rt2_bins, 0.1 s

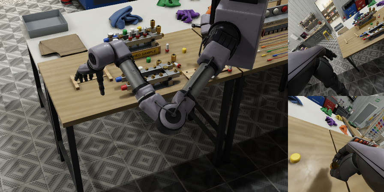R 283 -725 99, 0 0 -100, 9 -100 0, 22, tips 15 28 124, 22 65 126, 5 65 125, -12 43 56, -28 40 51. L 480 400 458, 0 0 -100, -82 57 0, 96, tips 15 12 123, 26 -105 124, 5 -106 125, -16 -106 122, -40 -102 103. Base. Camera -134 1454 1335, 29 -74 -61, -93 -36 -1

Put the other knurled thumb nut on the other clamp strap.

0 128 128 128 128 128 128 236 128 128 128 128 128 128 128 128 128 128 128 128 128 128 128 128 128 128 128 128 128 0 128 128 128 128 128 128 128 128 128 128 128 128 128 128 128 129 129 130
